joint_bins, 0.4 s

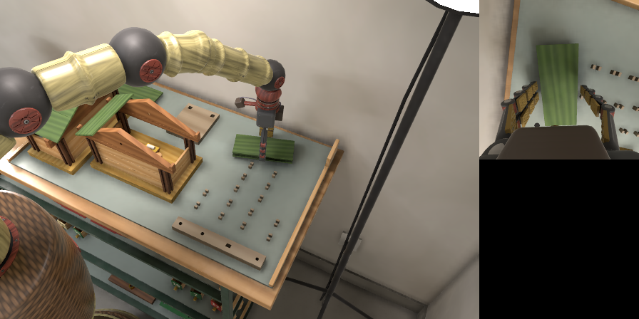R joints 8 65 18 45 0 52 48, 813 -115 49, 0 0 -100, -83 -56 0, 94. Torso joints 377. Base. Camera 124 -641 1025, 47 43 -77, 68 -73 0

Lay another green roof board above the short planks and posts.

128 129 128 127 128 129 128 95 128 128 128 128
